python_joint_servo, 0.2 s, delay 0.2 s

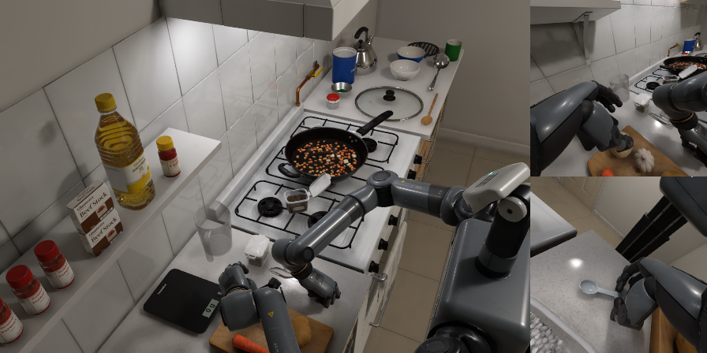R joints 65 36 -70 97 107 -100 -109, 429 -43 -1, 0 1 -100, -100 -5 0, 3, tips 17 31 107, 25 57 108, 6 44 72, -13 40 64. L joints 54 86 -47 122 103 -37 28, 560 135 223, -8 -50 -86, -89 43 -17, 60, tips 17 -9 124, 27 -85 125, 6 -85 125, -16 -86 121. Torso joints 697. Camera 159 712 1171, 38 -66 -65, -89 -46 -6
right.servo_j([1.127, 0.631, -1.214, 1.687, 1.871, -1.747, -1.909])
right.gripper.move(0.003)
right.move_thumb(0.017, 0.031, 0.107)
right.move_index(0.025, 0.057, 0.108)
right.move_middle(0.006, 0.044, 0.072)
right.move_ring(-0.013, 0.040, 0.064)
left.servo_j([0.946, 1.507, -0.821, 2.132, 1.793, -0.651, 0.486])
left.gripper.move(0.060)
left.move_thumb(0.017, -0.009, 0.124)
left.move_index(0.027, -0.085, 0.125)
left.move_middle(0.006, -0.085, 0.125)
left.move_ring(-0.016, -0.086, 0.121)
torso.move(0.697)

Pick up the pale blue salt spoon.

right.servo_j([1.137, 0.643, -1.197, 1.704, 1.889, -1.762, -1.895])
right.gripper.move(0.000)
right.move_thumb(0.018, 0.035, 0.106)
right.move_index(0.025, 0.053, 0.107)
right.move_middle(0.006, 0.044, 0.068)
right.move_ring(-0.013, 0.040, 0.059)
left.servo_j([0.946, 1.509, -0.820, 2.133, 1.794, -0.650, 0.487])
left.move_thumb(0.017, -0.008, 0.124)
left.move_index(0.027, -0.085, 0.124)
left.move_middle(0.006, -0.086, 0.125)
left.move_ring(-0.016, -0.085, 0.121)
